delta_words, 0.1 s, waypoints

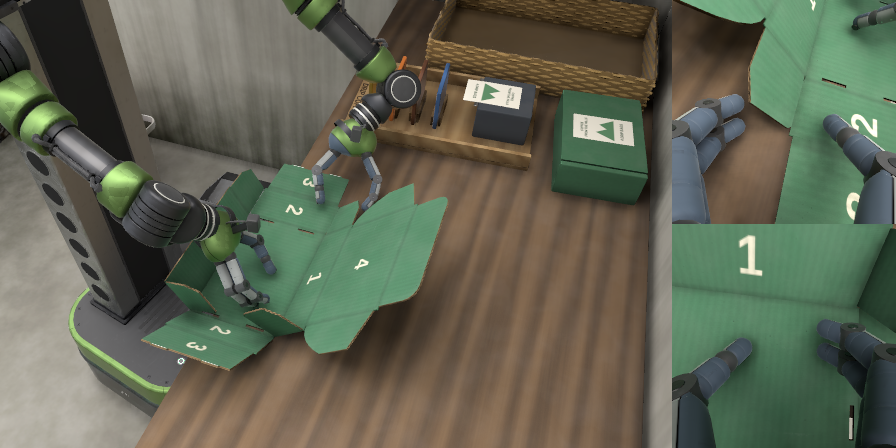R -127 840 628, 54 81 -22, -18 -14 -97, 57, tips 0 -37 145, 12 36 146, -12 37 146. L 11 840 821, -15 63 -76, -99 -7 14, 69, tips 0 44 145, 12 -42 147, -12 -42 147. Base. Camera 1687, 0 74 67, 100 0 0

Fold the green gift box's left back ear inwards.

R left 1 down 15 tipaway 0 open 1t500500500i500500500m500500500 L left 13 up 2 near 17 open 1t500500500i500500500m500500500 B500500500
